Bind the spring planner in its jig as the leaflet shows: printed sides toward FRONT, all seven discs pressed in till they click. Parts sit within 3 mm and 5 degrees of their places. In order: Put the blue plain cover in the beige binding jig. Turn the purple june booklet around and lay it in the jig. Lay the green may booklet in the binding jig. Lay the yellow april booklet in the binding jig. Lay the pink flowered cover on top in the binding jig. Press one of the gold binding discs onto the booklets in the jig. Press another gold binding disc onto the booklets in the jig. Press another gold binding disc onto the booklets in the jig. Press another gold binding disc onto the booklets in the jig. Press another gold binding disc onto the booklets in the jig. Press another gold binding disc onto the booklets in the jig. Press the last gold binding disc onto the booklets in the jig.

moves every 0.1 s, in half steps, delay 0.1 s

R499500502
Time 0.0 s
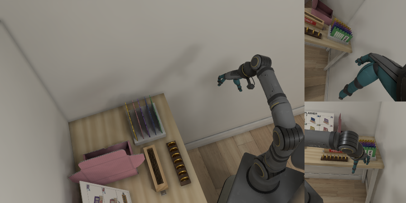C554 R554788473500600500410500543080t513490603i518589604m503590605e590753388

R499496502
R499488502e500488500
R498476501e500476500
R498462499e500460500
R498448499e500450500
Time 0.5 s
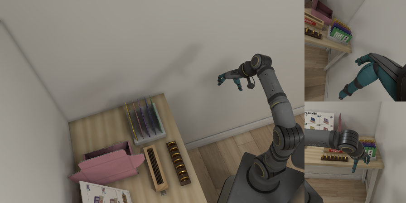C554 R554786473500600500410500543080t513490603i518589604m503590605e590750388

R500434500e499444502
R499432502e499442502
R499436502e499442502
R499440502e499442502
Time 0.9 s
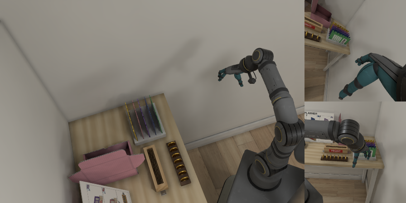C554 R554777473500600500410500543080t513490603i518589604m503590605e590743388

R499442502e500442500
R499442502e500442500
R498444501e500442500
R498444501e500442500
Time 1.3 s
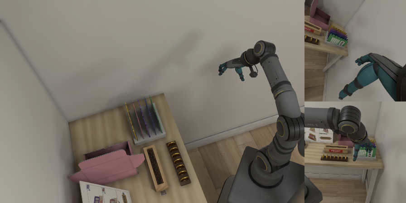C554 R554768473500600500410500543080t513490603i518589604m503590605e590734388

R498442499e500442500
R498442499e500442500
R500442500e500442500
R499442502e500442500
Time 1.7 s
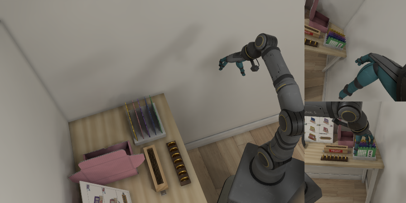C554 R554758473500600500410500543080t513490603i518589604m503590605e590723388

R499442502e500442500
R499444502e500442500
R498444501e500442500
R498446501e500442500
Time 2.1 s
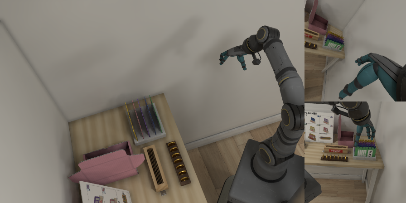C554 R554750473500600500410500543080t513490603i518589604m503590605e590716388

R498452501e501442498
R499462502e501450498
hold
hold
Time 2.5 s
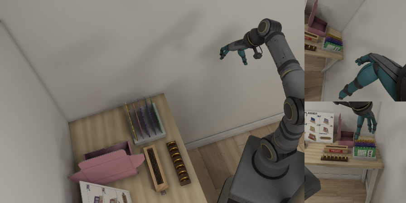C554 R554741473500600500410500543080t513490603i518589604m503590605e590706388

hold
hold
hold
B500498504
B501495513
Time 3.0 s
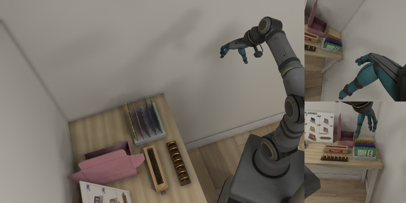C554 R554741473500600500410500543080t513490603i518589604m503590605e590705388

B503491525
B505486537
B506482547
B507479557
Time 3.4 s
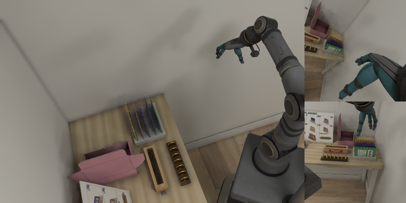C554 R549741473500600500407500537080t513490603i518589604m503590605e590705391

B508476565
B509474571
B510472576
B511470580
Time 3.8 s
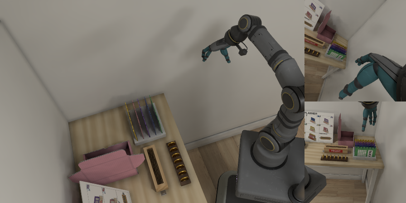C554 R532741472500600500401500517080t513490603i518589604m503590605e590705402

B511469582
R498500501 B511470582
B511471580
B510472576
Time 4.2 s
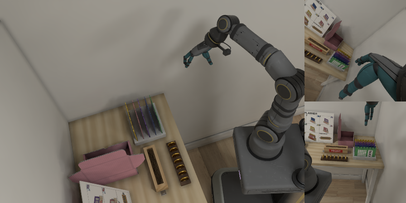C554 R514741467500600500400500493080t513490603i518589604m503590605e586705412

B509474570
B508477563
B507480555
B506483546
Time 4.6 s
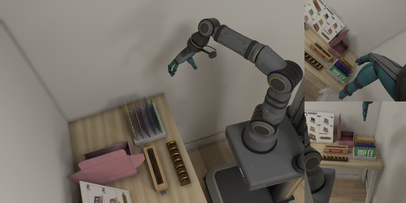C554 R500741460500600500404500474080t513490603i518589604m503590605e582705420

B504487535
B503491523
B501495512
hold
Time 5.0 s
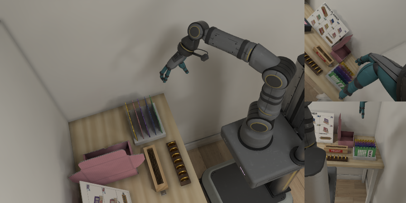C554 R494741455500600500406500465080t513490603i518589604m503590605e580705422

hold
hold
hold
R486520506t500501500i500499500m500499500
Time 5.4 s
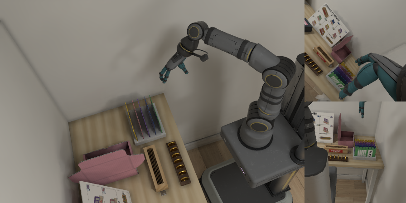C554 R494741455500600500406500465080t513490603i518589604m503590605e580705423

R472542513499502502500t500506501i500494501m500493500
R452574522t500511501i500489501m500488500
R436596528499504504500t500515501i500486501m500488500
R427614532t500513500i500488500m500488500
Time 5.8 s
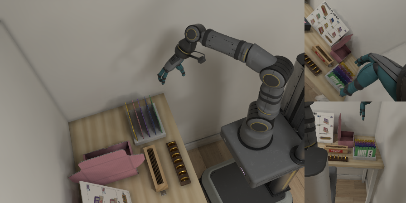C554 R489747457499600500406499465070t513498604i518580606m503581605e575705424

R422622535499504504500t500511500i500489500m500488500
R422624537499504504500t500512500i500490500m500488500
R422624537499504504500t500513500i500488500m500488500
R422624537501504504500t500511500i500488500m500488500
